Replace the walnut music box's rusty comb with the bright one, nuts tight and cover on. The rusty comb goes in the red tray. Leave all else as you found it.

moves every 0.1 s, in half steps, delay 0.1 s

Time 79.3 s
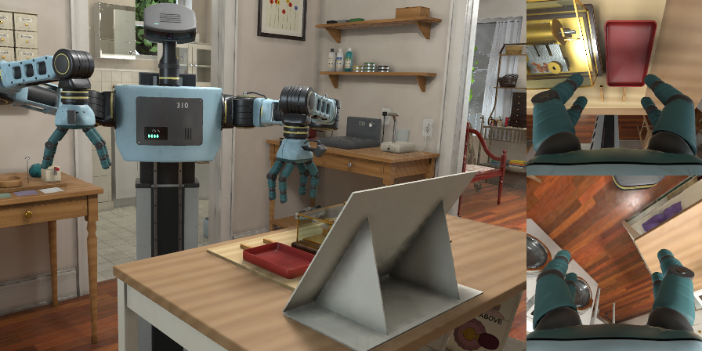C510 R399547546500600500599500516112t519434631i519566631m481566631r481434631e335504586 L526563554500600500431500428077t519546631i519453631m481453631r481548631e550519627

R496498503 L552498522500374500500t500489500i500511500m500511500r500489500
L552498522500374500500t500488500i500511500m500511500r500489500
R498498502 L550498523500374500500t500489500i500512500m500512500r500488500
L550498523500374500500t500494500i500505500m500505500r500494500e512496524
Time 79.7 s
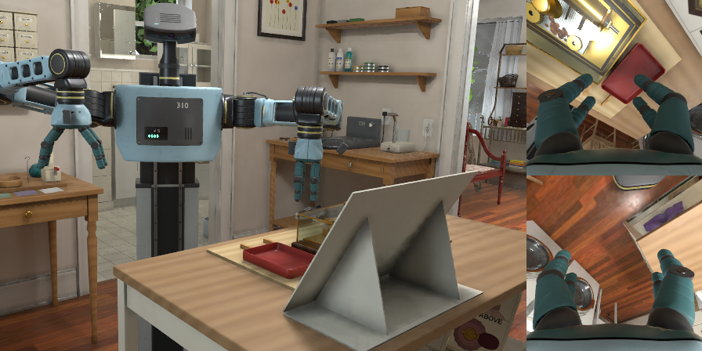C510 R397547546500600500599500515112t519434631i519566631m481566631r481434631e333505587 L535562557500600500493500400051t519532631i519465632m481465632r481535632e552519632

L550498523500374500500t500497500i500506500m500506500r500494500e512496524
L552498522500374500500t500495499i500506499m500506499r500494499e509492521
L552498522502374500500t500488496i500518495m500518495r500483495
L552498522500374500500t500501500i500502500m500502500r500498500
